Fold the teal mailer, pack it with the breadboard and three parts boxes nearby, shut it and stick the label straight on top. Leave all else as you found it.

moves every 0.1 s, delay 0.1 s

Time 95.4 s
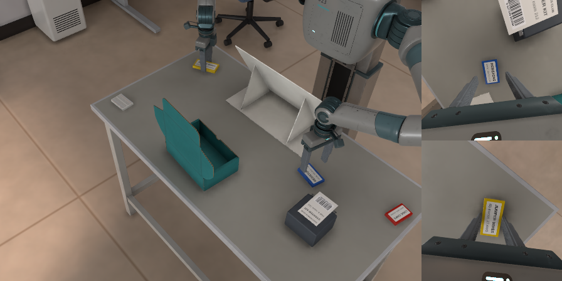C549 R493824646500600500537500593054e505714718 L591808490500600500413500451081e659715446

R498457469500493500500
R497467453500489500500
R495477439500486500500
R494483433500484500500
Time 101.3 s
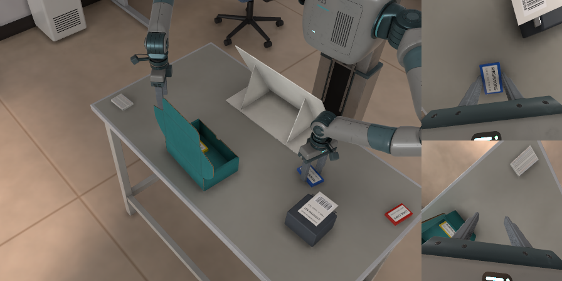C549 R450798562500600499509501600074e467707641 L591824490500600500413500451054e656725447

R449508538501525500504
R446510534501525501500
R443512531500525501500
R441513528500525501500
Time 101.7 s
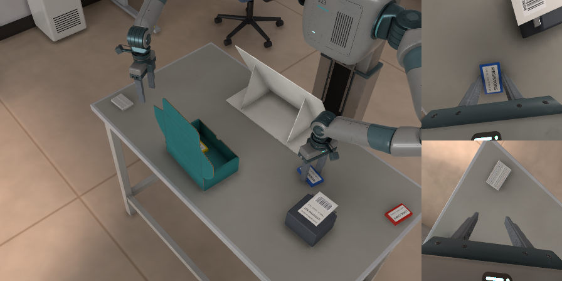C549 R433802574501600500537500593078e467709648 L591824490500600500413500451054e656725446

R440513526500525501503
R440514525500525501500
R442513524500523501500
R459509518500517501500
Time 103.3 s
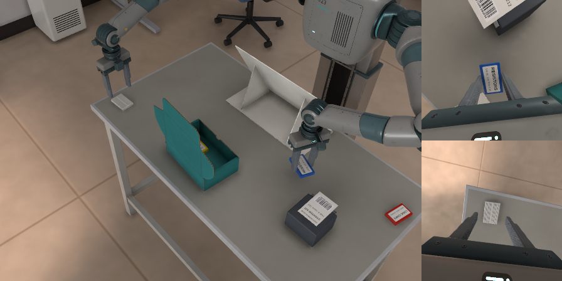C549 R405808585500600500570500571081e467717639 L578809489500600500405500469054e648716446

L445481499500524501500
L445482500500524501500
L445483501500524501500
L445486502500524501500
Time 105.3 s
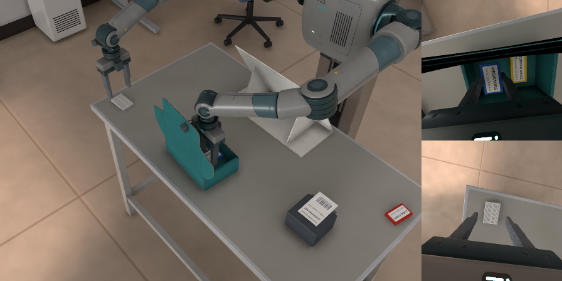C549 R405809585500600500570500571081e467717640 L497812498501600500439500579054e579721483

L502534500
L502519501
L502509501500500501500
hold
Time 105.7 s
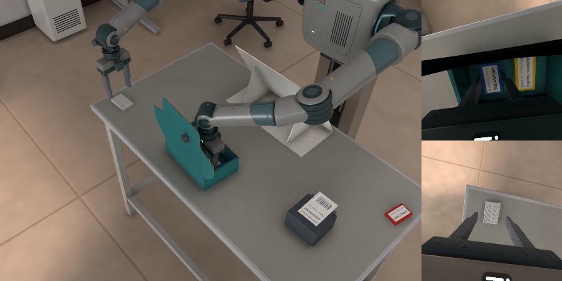C549 R405809585500600500570500571081e467716640 L497823498500600500439500579054e578729486

L502500499
hold
hold
hold
R502517499500500501496 L502499500500500500513
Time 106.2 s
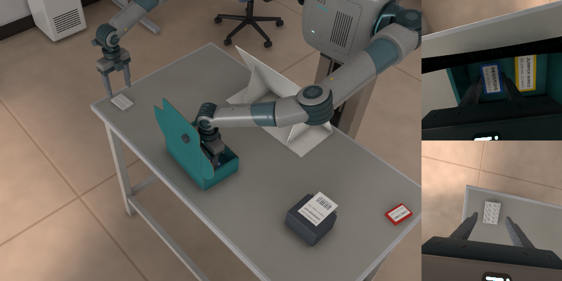C549 R405809585500600500570500571081e467717640 L497823497500600500439500579054e578730486

R503535497 L502496500
R503544498 L502476500
R502540498500500500493 L501453500
R502526500 L503434500
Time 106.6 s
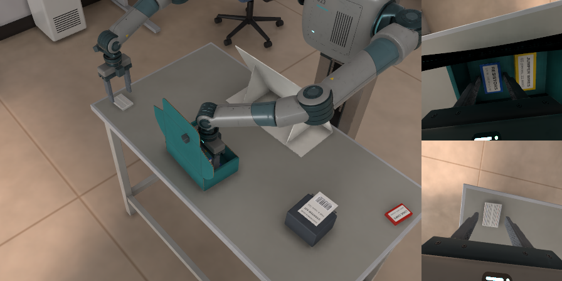C549 R405817585500600500570500571077e467721637 L497822497500600500439500579067e579729485

R502512500500501500493 L511431499500499500503
L529445495500493500500e521463473
R503499500500500501493 L549465491501488499503e535471463
Re500502496 L564483487501483499500e547481456
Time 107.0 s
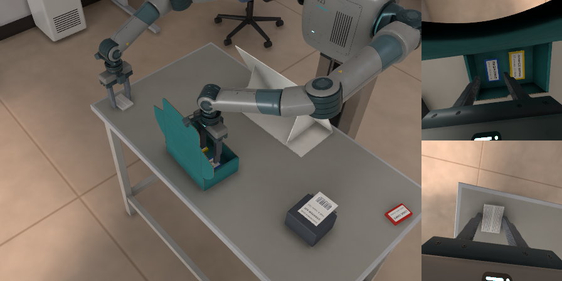C549 R405824585501600500571500571063e468726634 L500802497499600499438500578070e582716479

R502499500500500501493 L572494485501482499500
L575498484501481499500
L575500484501481499505
R501498501500500500500 L575501483501481499500
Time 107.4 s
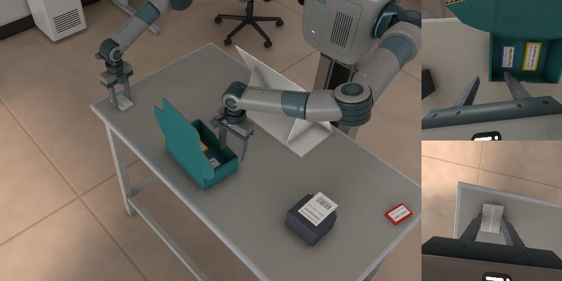C549 R405824585500600500571500571054e468725634 L521798492499600499424500565073e600710464

R502498501500500500493 L575502483501481499503
R502498500500500500504 L575503481501481499500
L574504480501481499503e564499476
L574505478500481499500e566497479
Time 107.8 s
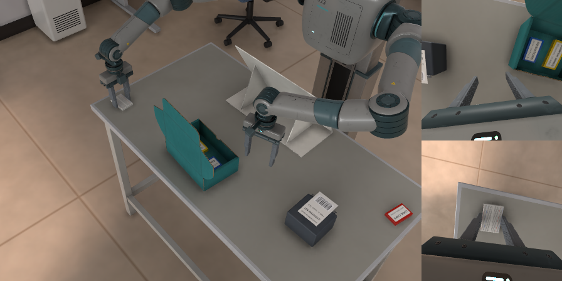C549 R405824585500600500571500571054e468725634 L545798487499600500412499547081e620708453

L573505478500482499500
L573506477500482499500
L572506476501482499505
L572507475501481499500
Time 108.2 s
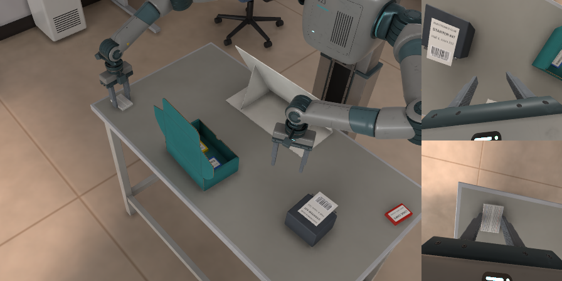C549 R405824584500600500571500571054e468725634 L568799480499600500404499528084e643708447

L572506475500481499503
L572506476500481499500e575504502
L571506476500482500503e576503508
L571506476500482500500e576501512
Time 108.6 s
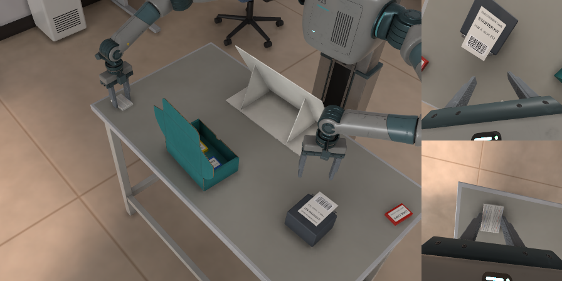C549 R405824584500600500571500571054e468725634 L591802472500600500400500507092e669709446

L571506475500482500500
L571506476500481499500
R501499501 L571506476500481499505
L570506476500482499500
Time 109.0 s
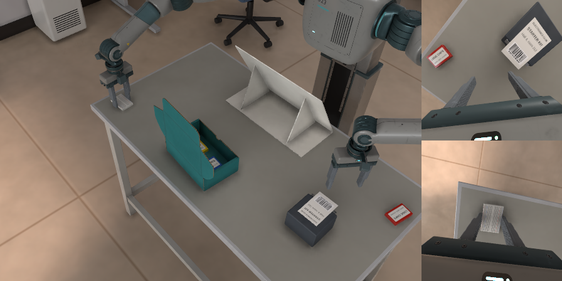C549 R405824584500600500571500571054e468726634 L614804464499600500401499486095e695710451

L571506475500482500503
L571506475500482500500
L571506476500481499503
L570506476500481499500
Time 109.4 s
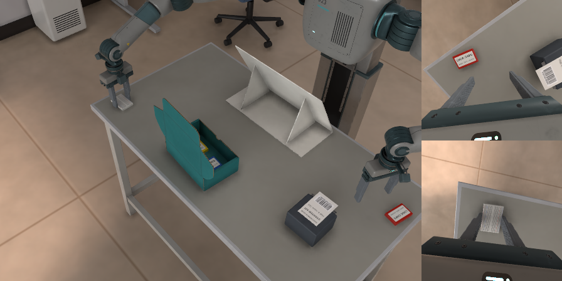C549 R405824584500600500571500571054e468726634 L637806456499600500406499466103e718712463

L567505477499482499500
L549504484
L528502492499493499500
L510500497
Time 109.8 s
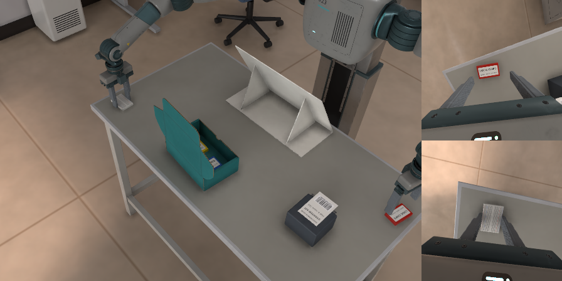C549 R405824584500600500571500571054e468726634 L658808448500600500414500448106e734713476

hold
L501499500500500500500
hold
L501499501
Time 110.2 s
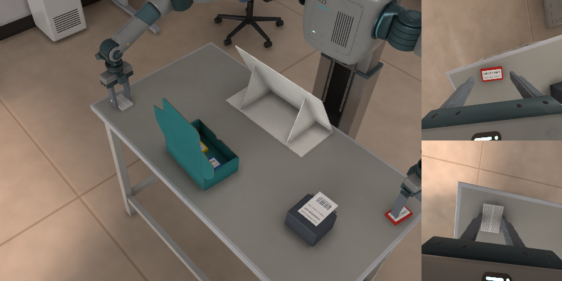C549 R405824584500600500571500571054e468726633 L661808447500600500416500446106e736713477

hold
hold
hold
R501499500 L499499501
hold
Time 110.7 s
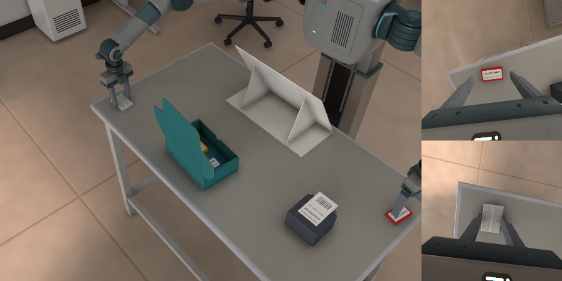C549 R405824584500600500571500571054e468726634 L661808447500600500416500446106e736713477

hold
L500499501
hold
hold
R506477499
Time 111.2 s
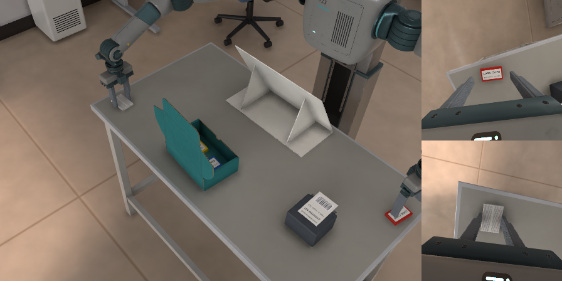C549 R405824584500600500571500571054e468726633 L660808447500600500416500446106e736713477

R514457496
R531451489500501500500
R549459483500502500500e498468526
R561469478500503499500
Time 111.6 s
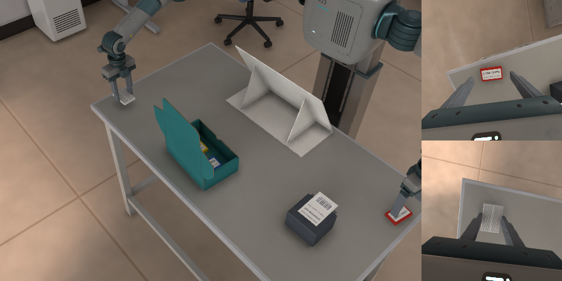C549 R411813582499600500571501570054e467719640 L660808448500600500416500447106e736712477

R565474475
R567478473500503499500
R566480471 L500499501
R565482467500503499500
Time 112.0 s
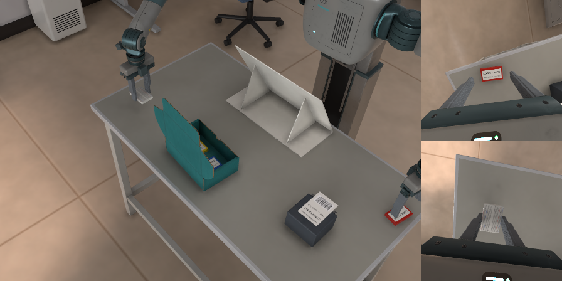C549 R432805574499600500573501568054e467711647 L660808447500600500416500446106e736712477

R563484462e498489480 Le499500498
R559487456500503499500e498490469
R555490451500503499500e498493459
R551494446500503499500e499496452 Le498501499
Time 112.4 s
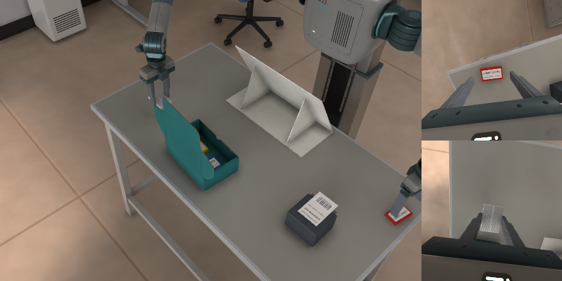C549 R451800561499600500575501566054e467707643 L660808448500600500416500446106e736712477

R548496443499503499500e501499447
R546499441e504501442 Le499504500
R544498440499503500500e507500439
R544499440
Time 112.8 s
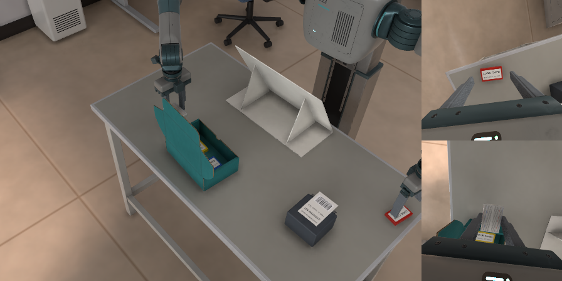C549 R467799542500600500577500564054e467706627 L660808447500600500416500447106e735712476

R542500441500503500500
R537513448
R530528458499502500500
R520544474
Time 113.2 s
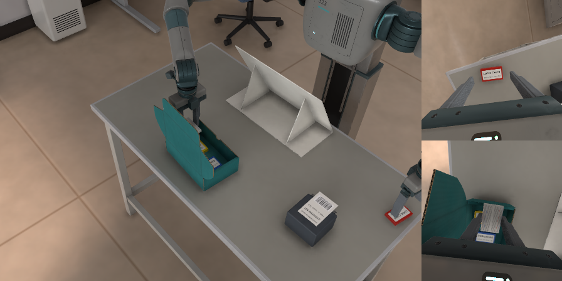C549 R480801524500600501579499561054e471707606 L661808447500600500416500446106e736714477

R510550487
R504546497
R501535501
R501521501
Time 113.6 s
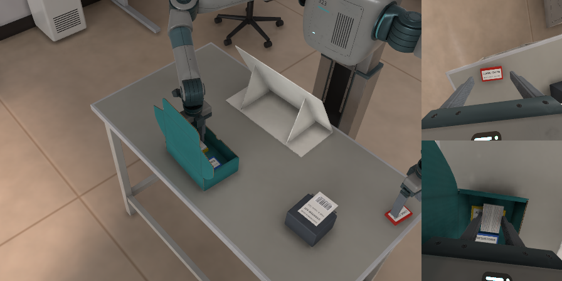C549 R484816519500600500580500561054e474717598 L660808447500600500416500447106e736714477

hold
hold
R500500502
hold
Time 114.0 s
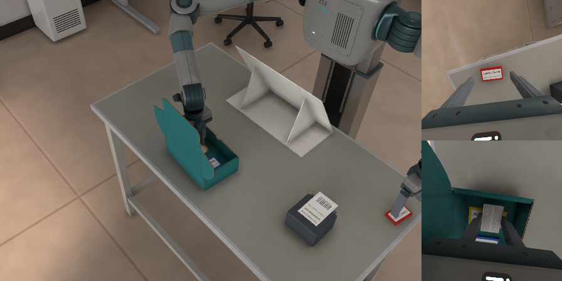C549 R484820519500600500579500561054e475720597 L661808447500600500416500446106e736714477

hold
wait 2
R499499501
hold
hold
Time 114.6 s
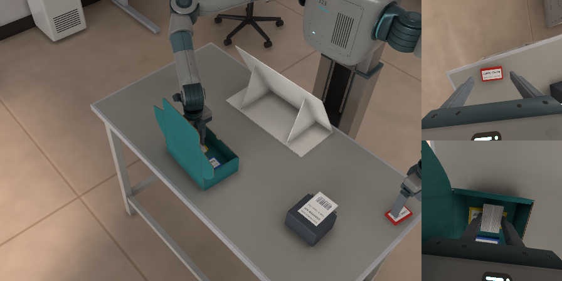C549 R484820519500600500579500561054e475720597 L661808447500600500416500446106e736714477

R500499502
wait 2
R500499501500500500513 L497517504500501500496
R500495501 L495535506500502500500
R500477501 L496544506
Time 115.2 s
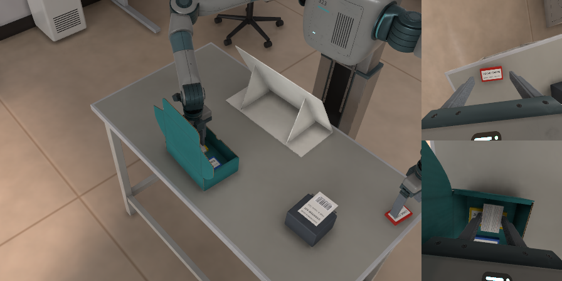C549 R484820519500600500579500561067e475720598 L660811448500600500415500447102e736714477

R500455501 L498541504500501500493
R499439504 L499526503
R497433510500500500496 L500513503499501500493
R490438523
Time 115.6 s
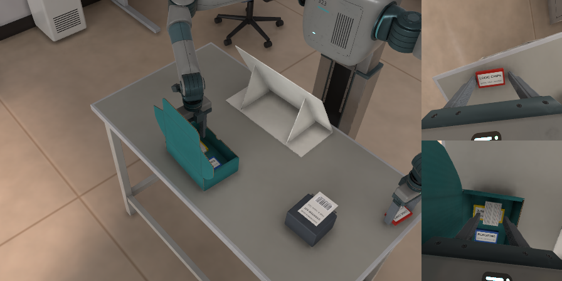C549 R484806519500600499579501561067e473714599 L659824449500600500415500448088e730715472

R483445536 L500500502499500500493
R478452545e490472546 L500499501
R475455550500500499494 L500499501500500500493
R475457551
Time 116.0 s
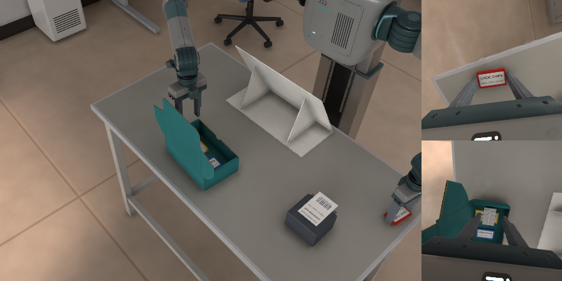C549 R478789530499600499579501561057e470703611 L659824449500600500414500448080e730715472

R473457550501500500495
R468457542501500500500
R462458529501500500495 L500499501500500500493
R458467501 L500499501500500500504
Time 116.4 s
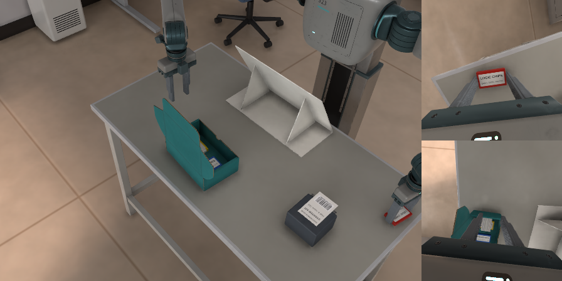C549 R467773545500600499579501561047e468695631 L659824449500600500414500448079e730715472

R459478474501500500497e504493466
R462489454501500500500e507496445
R467495447
R477498459
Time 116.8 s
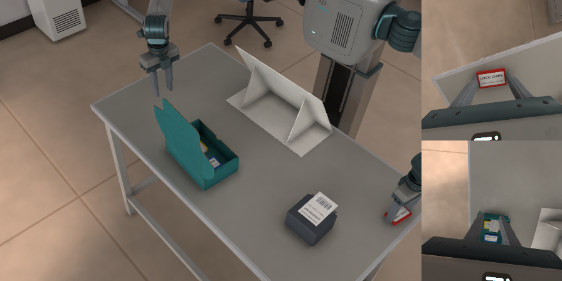C549 R455767537501600500579499561044e469694623 L659824449500600500414500448079e730715472

hold
hold
hold
hold
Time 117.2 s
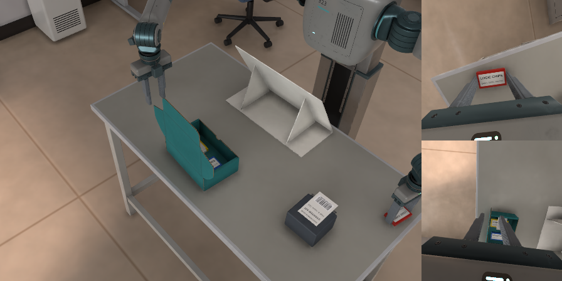C549 R451767529500600501579499561044e471694611 L659824449500600500414500448079e730715472

hold
hold
hold
R500500500
hold
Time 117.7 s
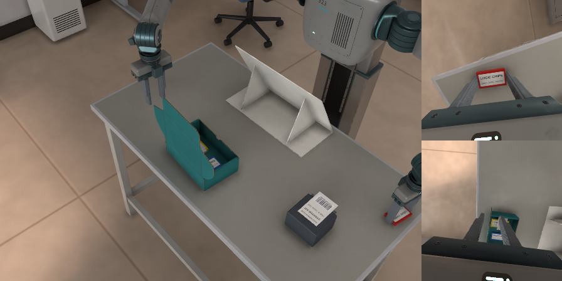C549 R451767528500600500579500561044e471694611 L659824449500600500414500448079e730715472

hold
hold
hold
L500475501
L499452501
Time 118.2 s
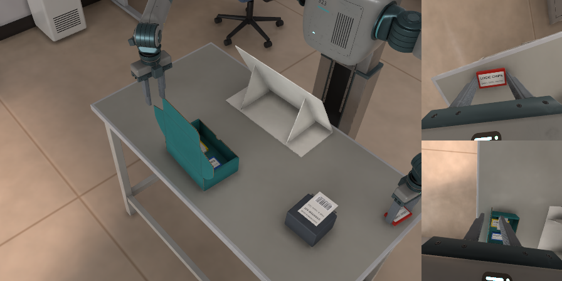C549 R451767528500600500579500561044e471694611 L659824449500600500414500448079e730715472

L493435503
L484435507
L466449513500499500500
L449467518
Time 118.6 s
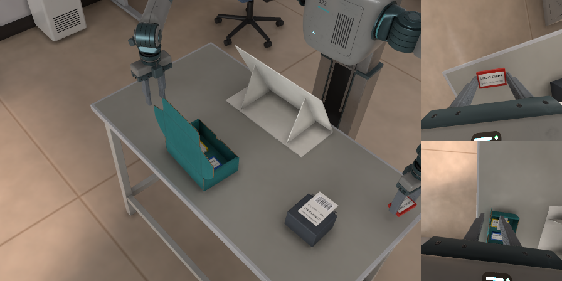C549 R451767528500600500579500561044e471694611 L657807449499600499414499448079e734713475

L436483521e448496458
L431493523501499500500e437495455
L430496524500499500500e432494457
L430497524500498500500e428495460
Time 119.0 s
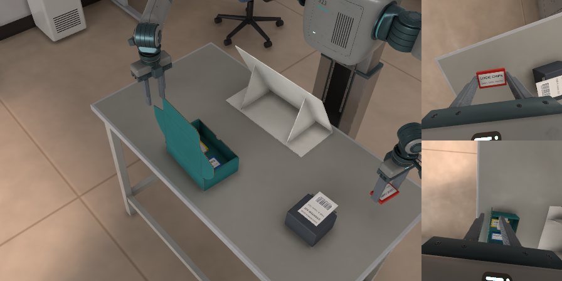C549 R451768528500600500579500561044e471694611 L639800455500600500415500447079e721712465

L430498524e425496464
L429498524e422497468
L429499524500499501500e421498474
L429499525500499501500
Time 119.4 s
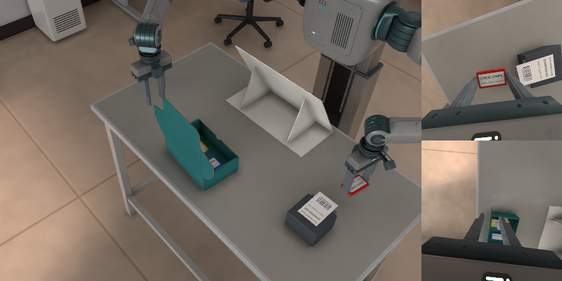C549 R451767528500600500579500561044e471694611 L613799462501600500416501446079e691710450

L430499525500498501500
R501499502 L430498524
L430498524
L429498524500499501500e421500499
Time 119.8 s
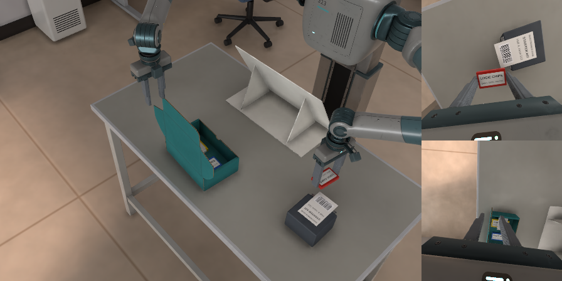C549 R451768528500600500579500561044e471694611 L593799469501600500417501444079e671711446

L429499524
L429498524500499501500
L430498524500498501500
L430499524
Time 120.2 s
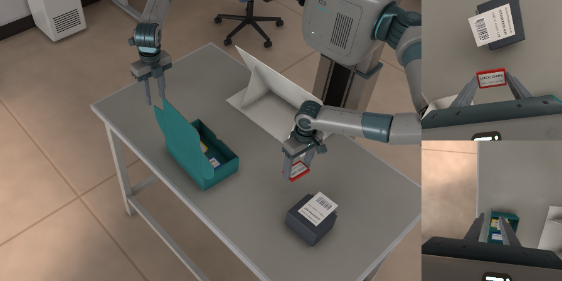C549 R451768528500600500579500561044e471694611 L569799476501600500418501443079e646711446

L430499524
L430499524499499501500e429502525
L430499524
L430498523499499501500
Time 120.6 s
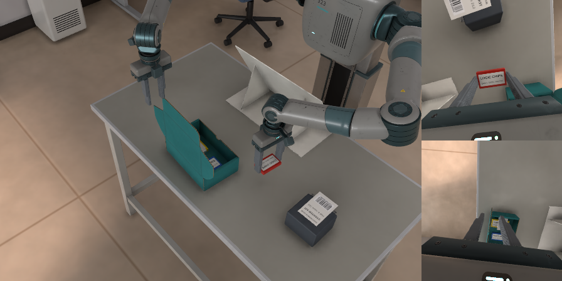C549 R451768528500600500579500561044e471694611 L546799483501600500419501442079e622712452

L431498523500499501500
L431499523500498501500
L431499523
L432501522
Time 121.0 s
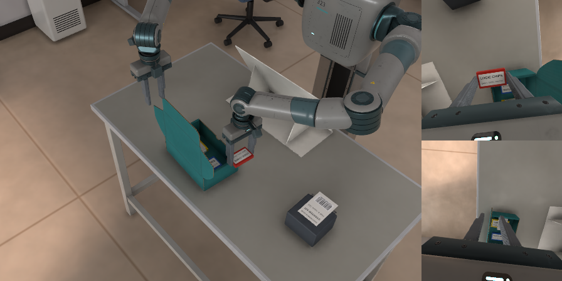C549 R451768528500600500579500561044e471694611 L523799490501600500419501441079e601714463

L440513519499499502500
L451528516
L469542510
L485549504
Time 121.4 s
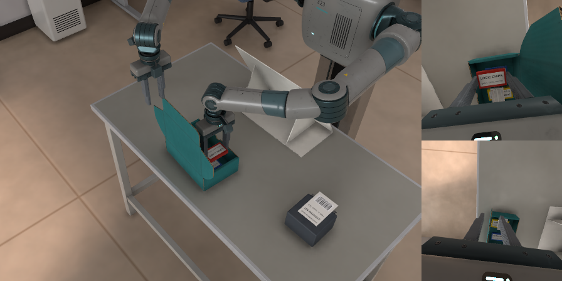C549 R450768528500600500579500561044e471694611 L502803497501600500420501440079e583718478

L496546500
L501536499
L502521500
hold
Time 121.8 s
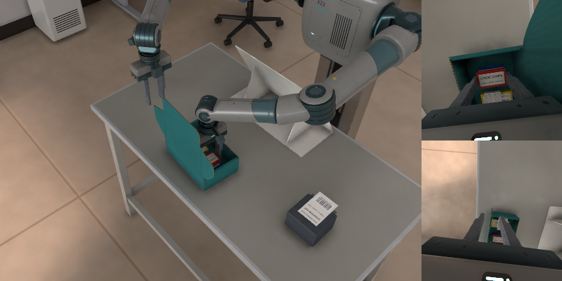C549 R451768528500600500579500561044e471694611 L497817498500600500420500440079e579728484

hold
L502500500
hold
hold
hold
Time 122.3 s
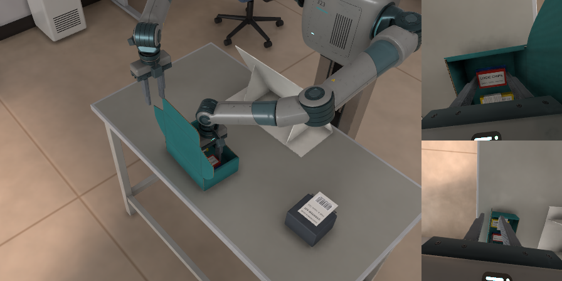C549 R451768528500600500579500561044e471694611 L497820498500600500420500440079e579729484

hold
L503498500
hold
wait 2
L502499500500500500510
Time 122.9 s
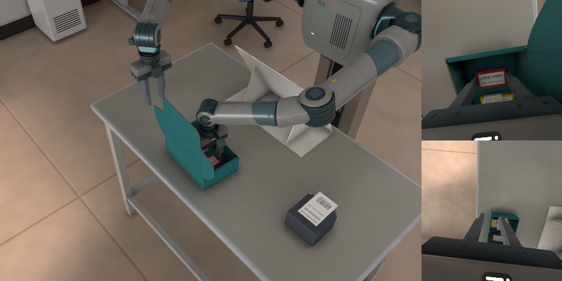C549 R451768528500600500579500561044e471694611 L498820498500600500420500440079e579729484

L502499500500500500509
hold
hold
L502496500
L502479500
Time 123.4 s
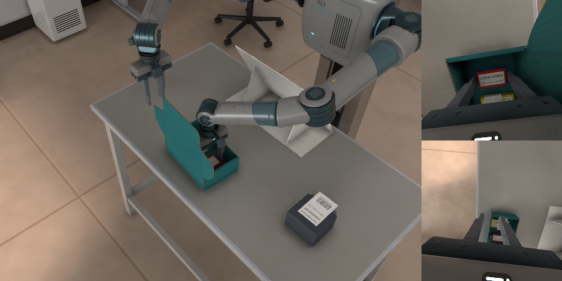C549 R451768528500600500579500561044e471694611 L498820498500600500420500440088e579729484

L502456500
L504439497
L508432494500500500493
L519437485
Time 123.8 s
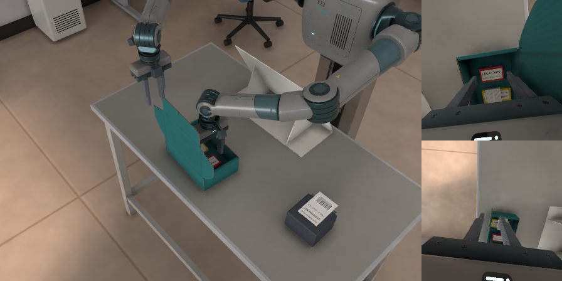C549 R451768528500600500579500561044e471694611 L498807497499600500420499440088e580723481

L530445476500500499492
L539452468
L543456464501500499494
L544457461
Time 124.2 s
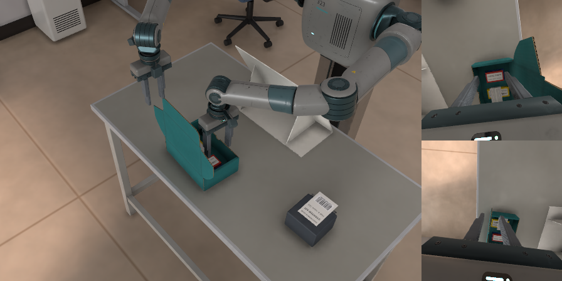C549 R451768528500600500579500561044e471694611 L507789490500600499420499440070e589711472

L543457461501500500490
L535456458
L522457456500500500491
L495465460
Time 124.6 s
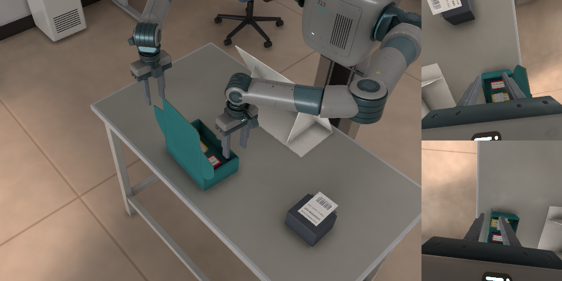C549 R451768528500600500579500561044e471694611 L520775477499600500420499440051e603703462

L469477467500500499493
L450488477
L444494484
L452498490
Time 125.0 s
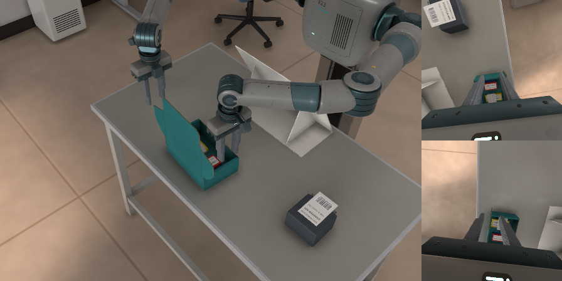C549 R451768528500600500579500561044e471694611 L510768466500600501420501440044e598700465

L470499495
hold
hold
hold
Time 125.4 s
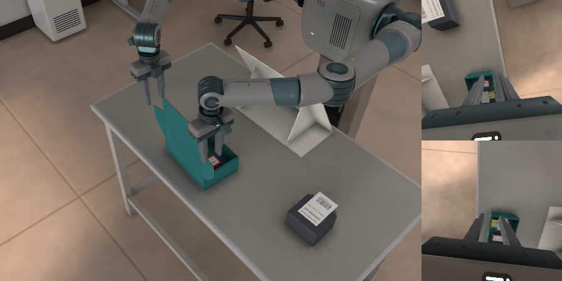C549 R450768528500600500580500561044e471694611 L500767464501600501420501440044e585701476

hold
R502514497500500500493 L499514502500500500494
R503528494500500500486 L497528503500500500486
R504536494 L498536502
